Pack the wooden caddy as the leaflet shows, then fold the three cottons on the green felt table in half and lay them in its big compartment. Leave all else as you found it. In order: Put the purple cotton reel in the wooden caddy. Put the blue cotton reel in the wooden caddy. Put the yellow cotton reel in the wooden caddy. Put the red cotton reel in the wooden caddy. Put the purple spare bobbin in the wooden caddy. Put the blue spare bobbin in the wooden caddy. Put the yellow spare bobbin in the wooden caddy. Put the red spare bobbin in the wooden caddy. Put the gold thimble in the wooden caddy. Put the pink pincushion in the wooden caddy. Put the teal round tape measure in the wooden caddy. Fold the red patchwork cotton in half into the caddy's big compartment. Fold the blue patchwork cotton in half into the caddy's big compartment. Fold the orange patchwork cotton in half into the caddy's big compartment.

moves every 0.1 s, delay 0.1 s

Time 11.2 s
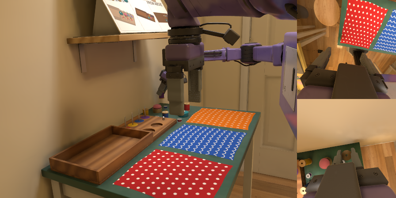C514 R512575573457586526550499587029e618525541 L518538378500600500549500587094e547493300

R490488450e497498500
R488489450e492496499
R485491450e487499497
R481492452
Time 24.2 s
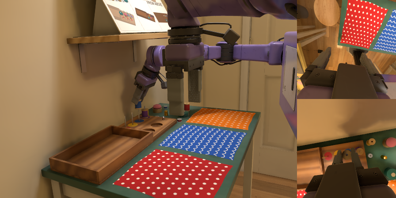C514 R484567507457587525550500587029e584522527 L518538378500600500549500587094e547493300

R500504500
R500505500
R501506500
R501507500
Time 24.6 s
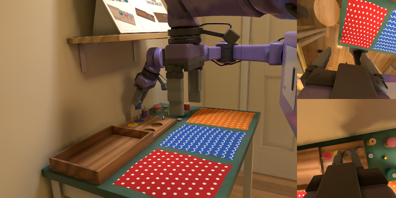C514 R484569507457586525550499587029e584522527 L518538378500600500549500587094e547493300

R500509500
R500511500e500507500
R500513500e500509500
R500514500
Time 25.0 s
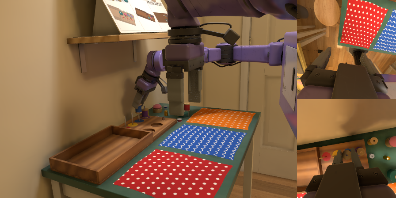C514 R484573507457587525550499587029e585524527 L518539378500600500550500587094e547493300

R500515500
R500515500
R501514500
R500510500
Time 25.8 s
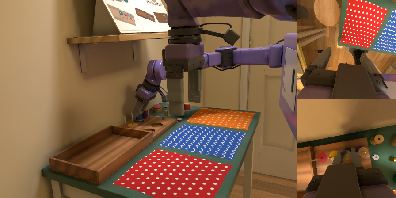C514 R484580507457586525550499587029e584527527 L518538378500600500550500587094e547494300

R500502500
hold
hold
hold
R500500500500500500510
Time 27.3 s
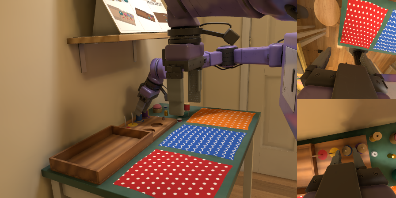C514 R488577504456586525550500587038e587526529 L518538378500600500549500587094e547493300

R522489504
R521493517
R519497527
R519500533
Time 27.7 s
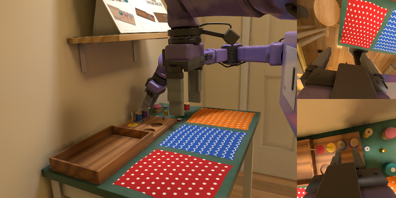C514 R496574509456586525550500587038e595524533 L518538378500600500549500587094e547493300

R519501534499500500503e527502512
R519501534e528504511
R517502533e526505509
R509503530
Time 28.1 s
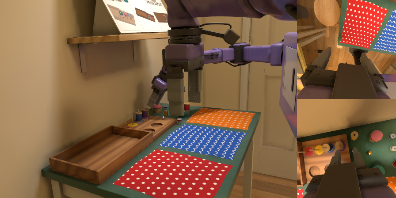C514 R502575522456587525550500587041e605525538 L518538378500600500549500587094e547493300

R500505527
R490508521
R484509516
R482508512
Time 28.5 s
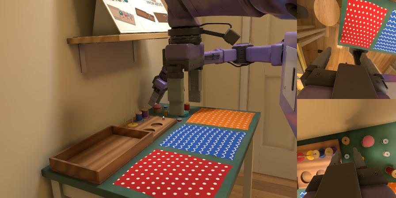C514 R500577530456587524550500587041e605526538 L518538378500600500549500587094e547493300

R484507510
R488505507
R492503505
R495501503
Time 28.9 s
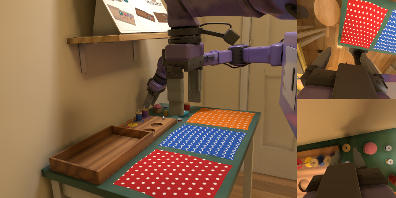C514 R495579533457587525550500587041e601527536 L518538378500600500549500587094e547493300

hold
R499501501
hold
hold
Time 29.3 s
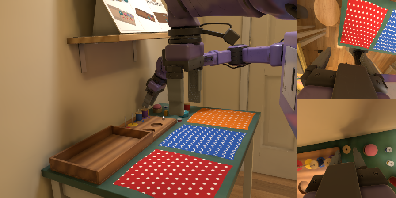C514 R494580533456587525550500587041e601527536 L518538378500600500549500587094e547493300

hold
R498504501
R495508502
R493513504
R492514504e492509496
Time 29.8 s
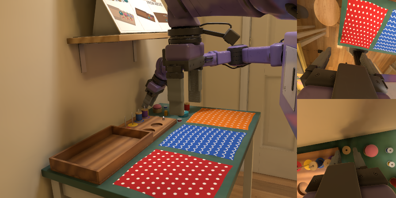C514 R493581534456587525550500587041e599528535 L518538378500600500549500587094e547493300

R494512504
R496508503
R498505501
R499502501
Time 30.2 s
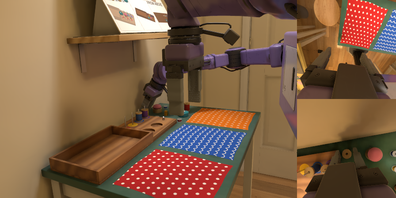C514 R491586535456587525550500587041e597530535 L518538378500600500549500587094e547493300

hold
R500500501
R500500500501500500496
hold
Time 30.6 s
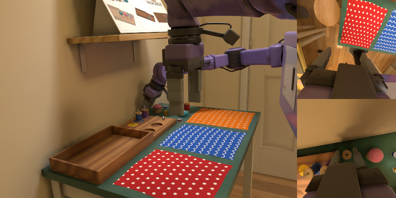C514 R491586535456587525550500587041e597530534 L518538378500600500549500587094e547493300

R500500500500500500496
hold
R500500500500500500496
hold
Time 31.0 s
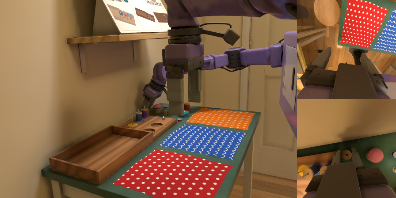C514 R491586535456586525550500587030e597530534 L518538378500600500549500587094e547493300

R500500500500500500496
hold
hold
hold
R502495499
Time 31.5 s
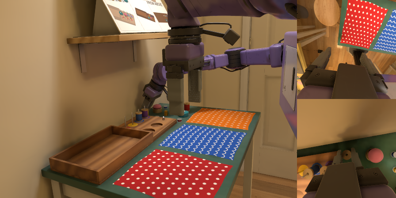C514 R491586535456586525550500587029e597530534 L518538378500600500549500587094e547493300

R503489498500500500506
R506482496
R509477494
R517475489
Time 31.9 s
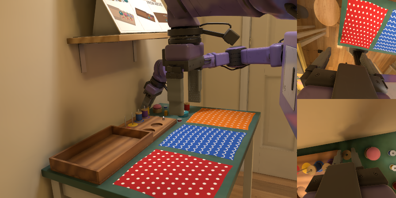C514 R493581534456586525550500587029e599527536 L518538378500600500549500587094e547493300

R523474484
R527476478e519494507
R524477473
R510483467
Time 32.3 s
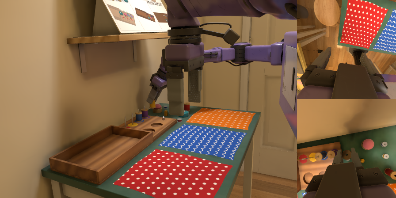C514 R502572527456586525550500587029e606525538 L518538378500600500550500587094e547493300

R493488461
R480492457
R476494456e462496484
R476494458e464498483
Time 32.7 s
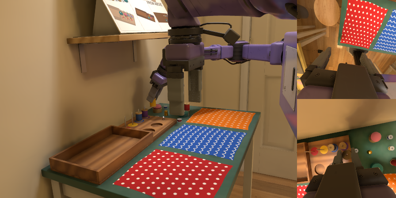C514 R497568512457587525550500587029e597522535 L518538378500600500549500587094e547493300

R477494460
R478495467
R477497473
R476498482
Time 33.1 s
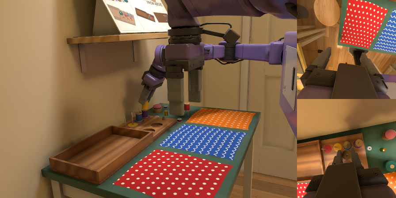C514 R489566499457587525550500587029e586521528 L518538378500600500549500587094e547493300

R476498489e479503484
R478499495e483503486
R481500497e486503488
R485499498
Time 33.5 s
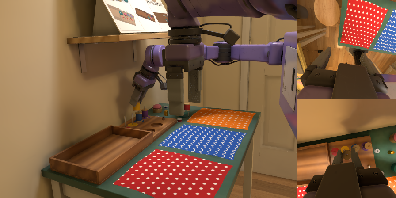C514 R481566496457587525550500587029e579521522 L518538378500600500550500587094e547493300

R489499498
R494499499
R497500499
hold
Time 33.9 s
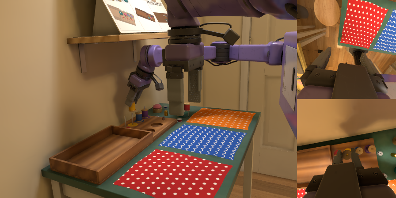C514 R478566495456587525550500587029e577521520 L518538378500600500550500587094e547493300

R500501500
R500501500
R500501500
hold
hold
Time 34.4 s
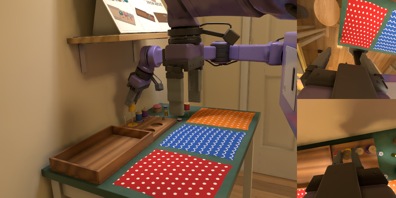C514 R478566495456587525550500587029e577521520 L518538378500600500549500587094e547493300

R500501500
hold
R500502500
R500502500
R500503500
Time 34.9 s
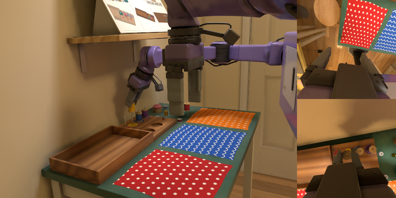C514 R478567495456587525550500587029e577521520 L518538378500600500549500587094e547493300

R500503500
R500504500
R500505500
R500506500
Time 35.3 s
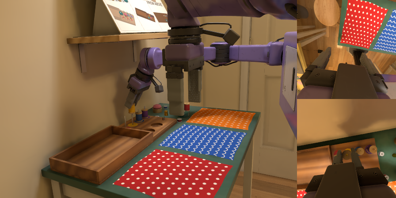C514 R478568495456587525550500587029e577522520 L518538378500600500549500587094e547493300

R500508500
R500509500
R500511500
R500512500
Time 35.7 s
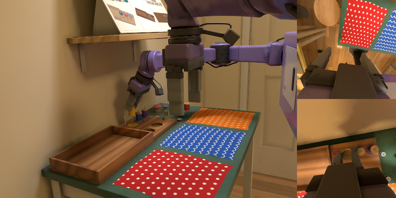C514 R478572495457587525550500587029e576523520 L518538378500600500549500587094e547493300

R500514500e499509499
R500515500
R501516500
R501514500
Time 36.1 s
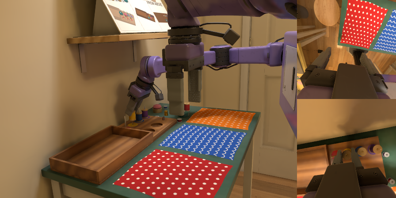C514 R478577495457587525550500587029e576526520 L518538378500600500549500587094e547493300

R501511500
R500507500
R500504500
R500503500
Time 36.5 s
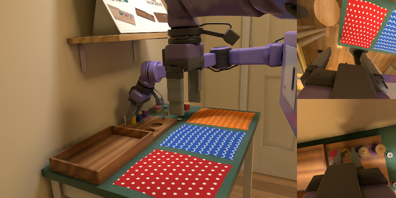C514 R478580496456587525550500587029e576527520 L518538378500600500549500587094e547493300

R500502500
hold
hold
hold
R500500500500500500510
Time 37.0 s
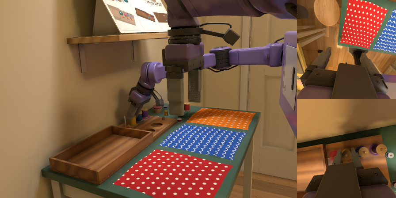C514 R478581496456587525550500587029e576527519 L518538378500600500549500587094e547493300

R500500500500500500509
hold
hold
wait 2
R504497498
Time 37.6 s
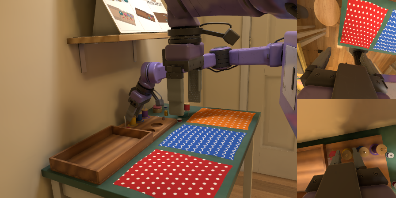C514 R478581496456587525550500587038e576527519 L518538378500600500549500587094e547493300

R508493495
R514489492
R519486490e509494509
R525486493e513496512
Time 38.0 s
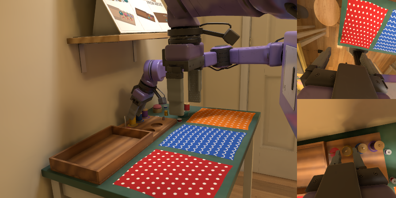C514 R482578493456586525550500587038e579525522 L518538378500600500549500587094e547493300

R529487500
R533491513
R536497525
R539500533e542501526
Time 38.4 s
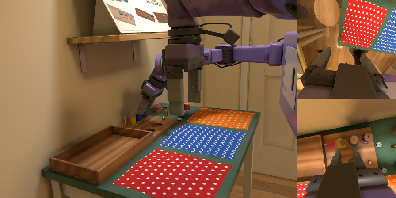C514 R493574496456586525550500587038e588523529 L518538378500600500550500587094e547493300

R539501535e543502523
R539502535e546503521
R538501535500500499503e547501518
R539502535
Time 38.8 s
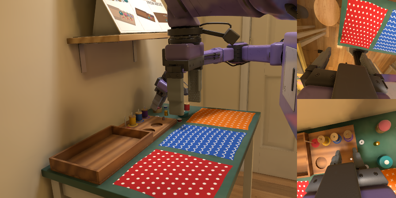C514 R507575509456586525549500587041e604524538 L518538378500600500550500587094e547493300

R538501535
R538502535
R538501535
R539501534
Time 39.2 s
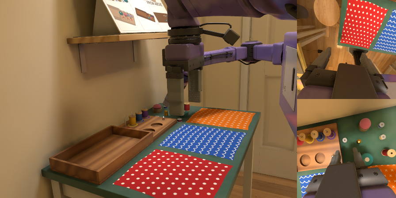C514 R521575523456587525549500587041e622524542 L518538378500600500549500587094e547493300

R538501534
R536501532
R534501530
R531501528
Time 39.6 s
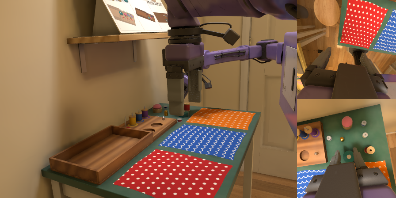C514 R534575535457587525549500587041e639523541 L518538378500600500549500587094e547493300

R527502526
R521504523
R517507521
R512509518
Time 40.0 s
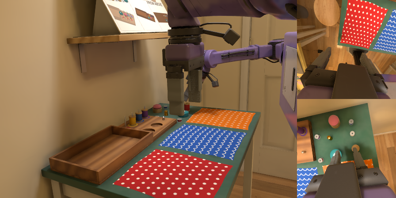C514 R543577544457587525549500587041e650523539 L518538378500600500549500587094e547493300

R509509515
R506507511
R504505508
R503503505
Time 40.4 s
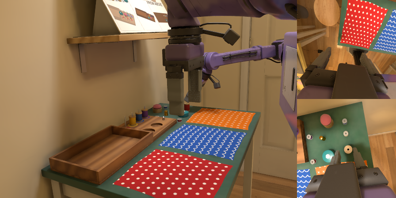C514 R545579548457587525549500587041e652523538 L518538378500600500549500587094e547493300

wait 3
R500500500
hold
hold
R498504502
R495509503
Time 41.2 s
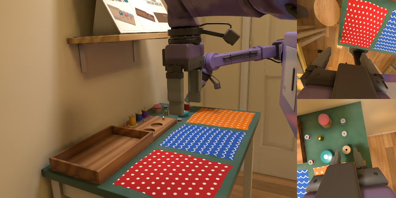C514 R546580549457587525549500587041e653523538 L518538378500600500550500587094e547493300

R493513504
R493513504
R494511503
R496508502
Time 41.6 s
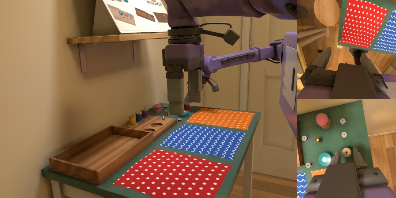C514 R543584551457587525550500587041e650524539 L518538378500600500549500587094e547493300

R497504501
R498502501
hold
hold
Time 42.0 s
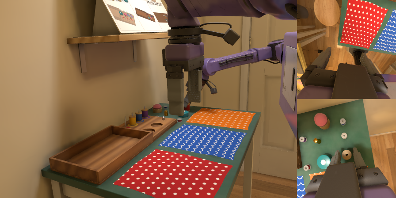C514 R542586551457587525549500587041e648524539 L518538378500600500549500587094e547493300

hold
R501500500500500500496
hold
R500500500500500500496
hold
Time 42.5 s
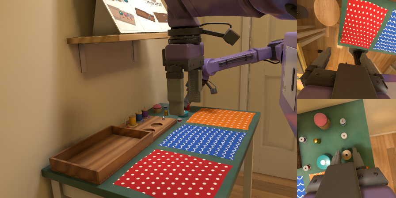C514 R542586551457587525549500587033e649524539 L518538378500600500549500587094e547493300

R500500500500500500496
hold
R500500500500500500496
hold
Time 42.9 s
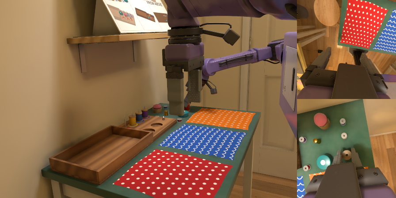C514 R542586551457587525549500587029e649524539 L518538378500600500549500587094e547493300

R500500500500500500496
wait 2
R500494500
R500488500
R500479500
R499474498
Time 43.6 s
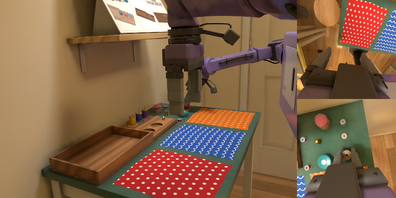C514 R542584551457587525549500587029e649524539 L518538378500600500549500587094e547493300

R493472493
R486475486
R477483475
R469489467
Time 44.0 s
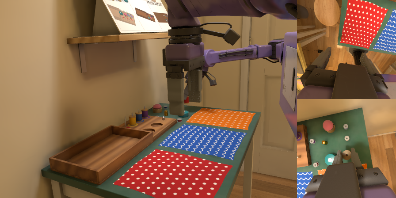C514 R539574548457587525550500587029e645523540 L518538378500600500549500587094e547493300

R465493462e459502507 Le500500501
R463494461
R464496461
R464495461500500501500
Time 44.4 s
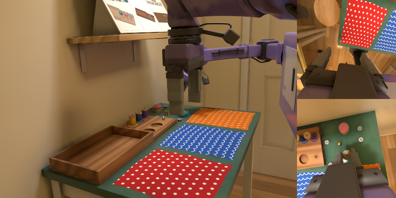C514 R527571534457587525550499587029e629523542 L518538378500600500549500587094e547493300

R464495461
R464494461
R464495461e452498492
R464495461e451499488
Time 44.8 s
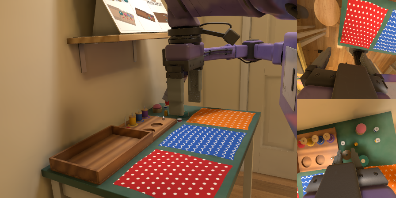C514 R514570519457587525550500587029e612522540 L518538378500600500549500587094e547493300

R464495461e452499485
R464495461e453498482
R464494461
R465494461
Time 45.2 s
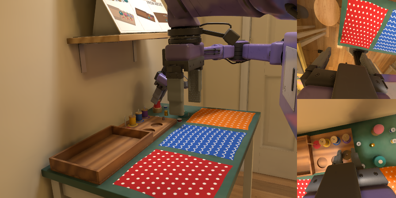C514 R501568505457587525550500587029e594521533 L518538378500600500549500587094e547493300

R466495463
R467496466e463498474
R467496472e467500474
R468497479e471503475
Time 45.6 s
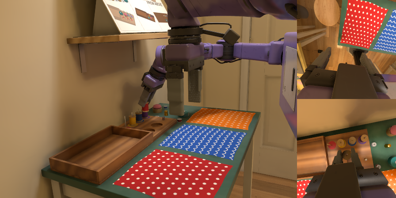C514 R489566491457587525550500587029e580520523 L518538378500600500549500587094e547493300

R469498486
R472500491
R476500495
R479500497
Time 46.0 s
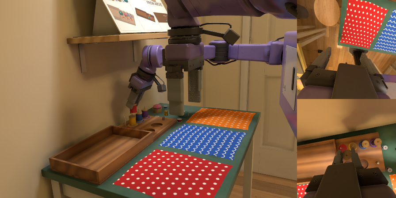C514 R478566486457587525550500587029e572520515 L518538378500600500549500587094e547493300

R485500498
R489500498
R494500499
R497500499
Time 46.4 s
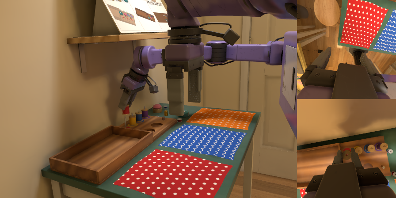C514 R472566484457587525550500587029e569520511 L518538378500600500549500587094e547493300

hold
R500501500
hold
R500501500
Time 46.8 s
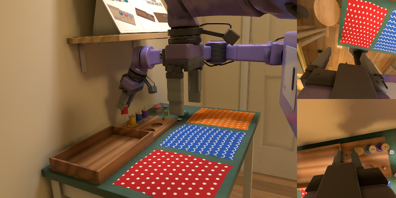C514 R472566484457587525550500587029e569520511 L518538378500600500549500587094e547493300

hold
hold
R500501500
hold
R500502501
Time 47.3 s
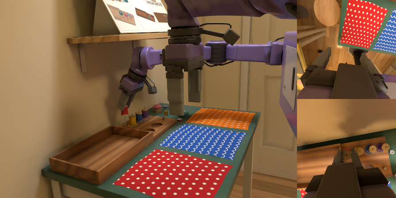C514 R471567484457587525550500587029e569520511 L518538378500600500549500587094e547493300

R500502501
R500503501
R500503500
R500504500
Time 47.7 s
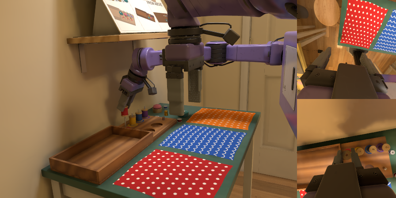C514 R471568485457587525550500587029e569521511 L518538378500600500549500587094e547493300

R500505499
R500506500e500505500
R500507500e499507500
R500509500
